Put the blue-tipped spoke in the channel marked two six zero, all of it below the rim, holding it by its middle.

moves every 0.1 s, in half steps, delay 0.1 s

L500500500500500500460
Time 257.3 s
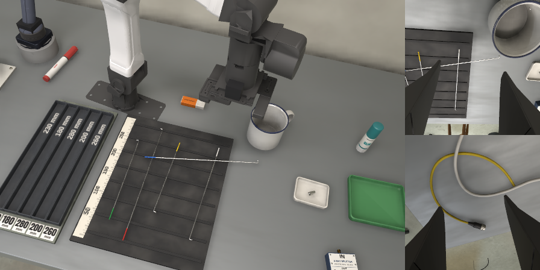C554 R292655382502600501593499462075 L523646376500600500593501463075

L498502496500494500460
L494504492500486500467
L489508488502474499500
L486512482502466499500
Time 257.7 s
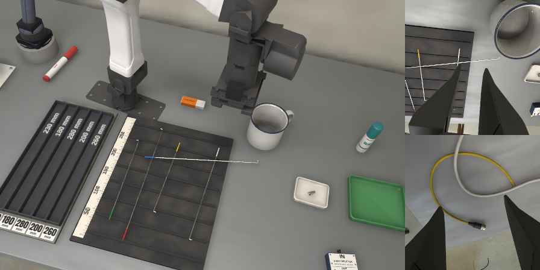C554 R292655382502600501593499462075 L523646376500600500595501469028

L485516481502460499500
L485518481504458498500
L484520481504458498500
L484520481504458500500
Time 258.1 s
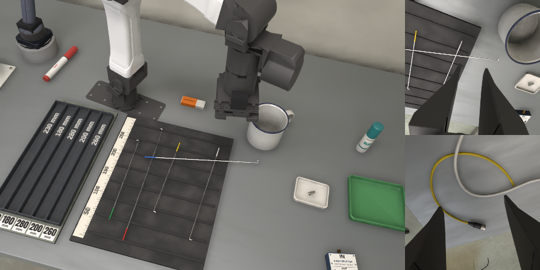C554 R292655382502600501593499462075 L519647372501600501600499495028

L485522483504458500500
L487522484504458498500
L487522484504458498500
L487526484504458498500
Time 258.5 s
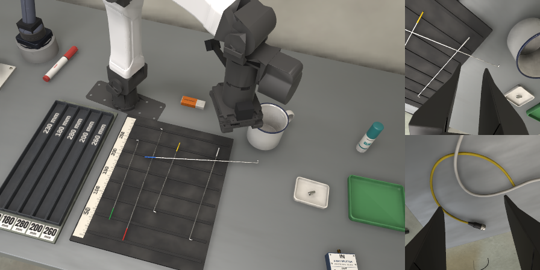C554 R292655382502600501593499462075 L516650369501600502597499524028

L485528485504458500500
L485528485504458500500
L487526484504458498500
L487526484504458498500
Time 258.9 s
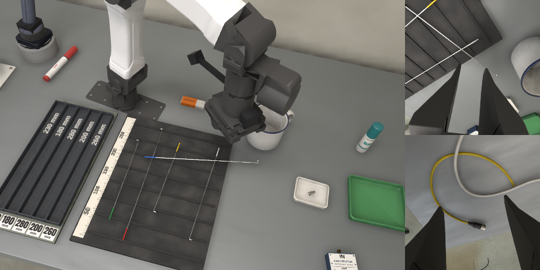C554 R292655382502600501593499462075 L513654366500600503586498550028

L486526487504460498500
L487530489504458500500
L487532489504458500500
L487532489504458500500
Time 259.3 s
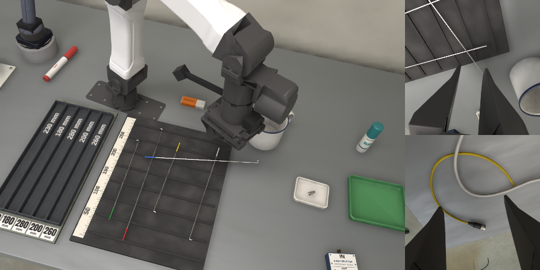C554 R292655382502600501593499462075 L511657364500600504569497572028

L488530490504458498500
L491530491504458498500
L491532491504458498500
L492534493506458499500
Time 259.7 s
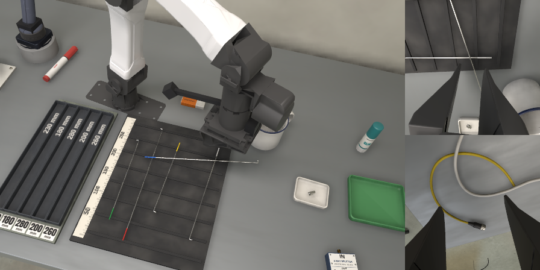C554 R292655382502600501593499462075 L508662362499600505546496589028

L493534495506458499500
L495534494504458498500
L495530496504462498500
L497528499504466498500
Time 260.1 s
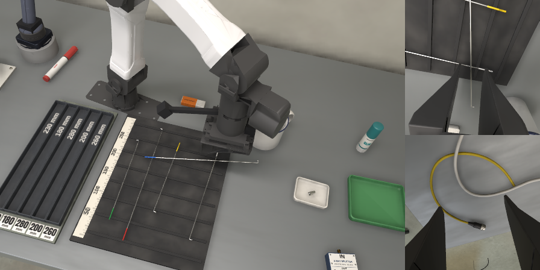C554 R292655382502600501593499462075 L507667360498600506520494598028

L500526500504472498500
L498528501503478501500
L500522500
hold
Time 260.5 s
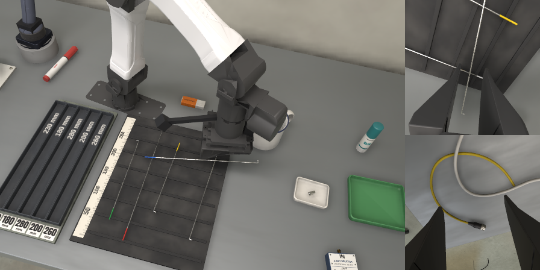C554 R292655382502600501593499462075 L506670359498600507504493600028

L502512504502496499500
L500510504
hold
L501506502500498500488
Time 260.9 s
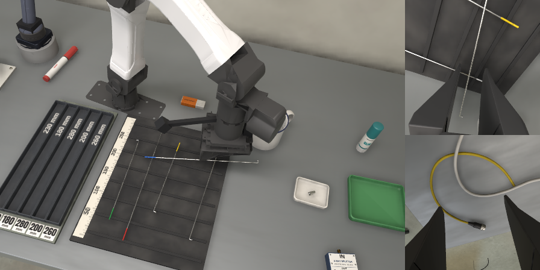C554 R292655382502600501593499462075 L506671359497600507503493600028

L501514502
L498528501498496501500
L496536502
L496536500498496501500
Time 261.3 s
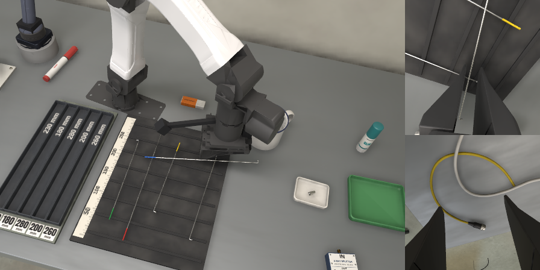C554 R292655382502600501593499462075 L506674359498600506503494600016

L497532499
L498526501
L498520501
hold
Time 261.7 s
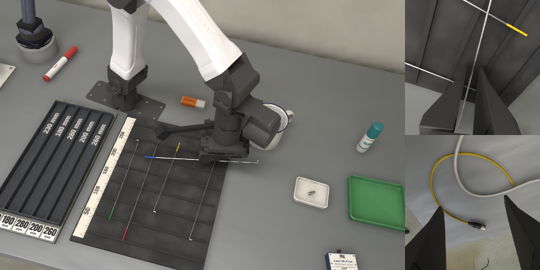C554 R292655382502600501593499462075 L506678359498600506502494600016

L497510499
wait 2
L496512500
L496514500
L497514499
hold
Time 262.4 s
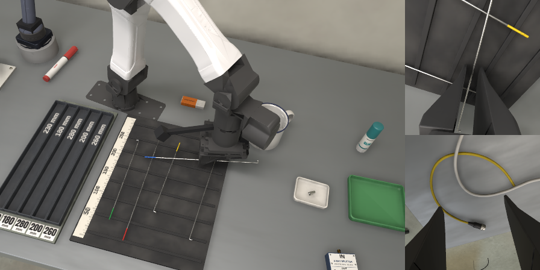C554 R292655382502600501593499462075 L506679359498600506502494600016

L497510499
hold
L497510499499498503484
hold
hold
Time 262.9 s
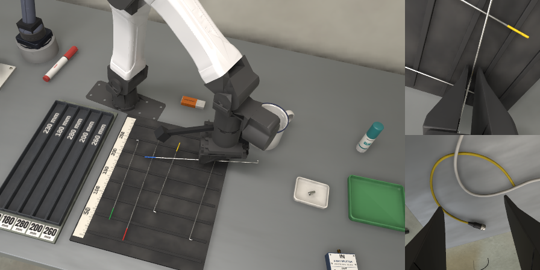C554 R292655382502600501593499462075 L506679360498600506502494600002

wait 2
L496498497
L497478499
L492458497498504501500
L489442492496512500500
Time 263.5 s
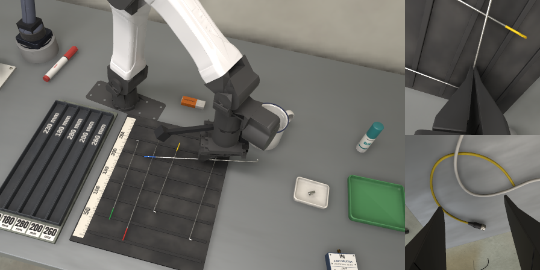C554 R292655382502600501593499462075 L505679360497600507502493600001

L486438490495522498500
L474442489495534498500
L463452490495540498500
L454462490497542499500
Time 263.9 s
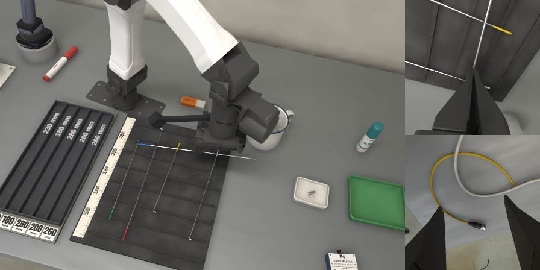C554 R292655382502600501593499462075 L501670360497600507515493599001

L452468491498542501500
L452472494498542501500
L451474496498542501500
L447476498498542501500
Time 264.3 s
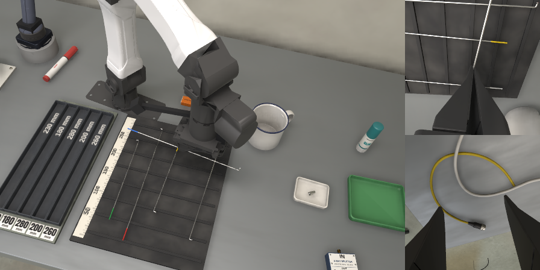C554 R292655382502600501593499462075 L493665358498600507541494591001

L446482501498542501500
L443488503501542502500
L441490504502542504500
L442492505502542504500
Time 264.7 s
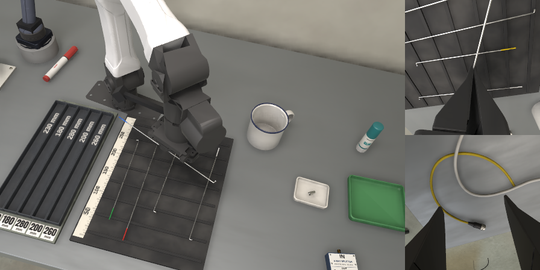C554 R292655382502600501593499462075 L484661356501600505565495576001

L442494505501542502500
L439496505501542502500
L442496505503542501500
L443496507504542503500
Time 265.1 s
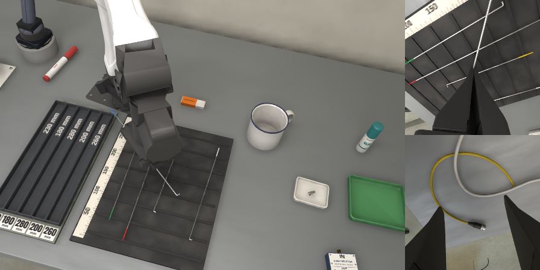C554 R292655382502600501593499462075 L473661355502600505583496556001

L443498507504542503500
L446498508503540501500
L446500508503542501500
L444502509503542501500
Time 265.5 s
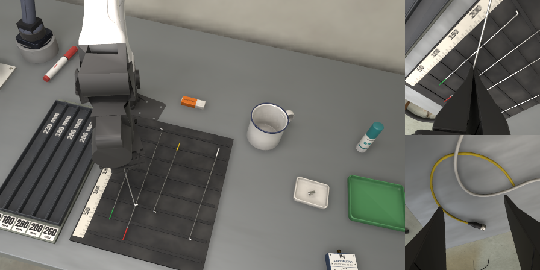C554 R292655382502600501593499462075 L463660354502600505595496531001

L446508508503542501500
L448514504503542501500
L451522501503542501500
L453530500503540501500
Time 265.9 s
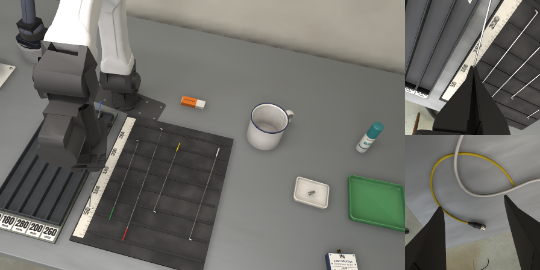C554 R292655382502600501593499462075 L452661354503600504600497503001

L462534502503538501500
L473536500500534500500
L482540500500524500500
L488544502502512499500
